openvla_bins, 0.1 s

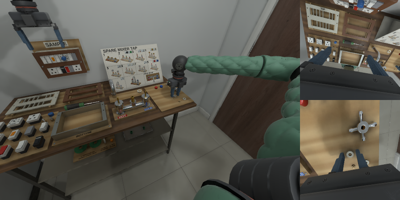R 168 -36 733, 0 78 62, 91 -25 32, 35. L -472 -248 500, 0 78 62, 92 -24 31, 110. Base. Head -23 38. Camera 1294, 0 -78 -62

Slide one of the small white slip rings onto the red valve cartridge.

128 128 128 129 128 128 40 128 128 128 128 128 128 255 128 128 128 128 128
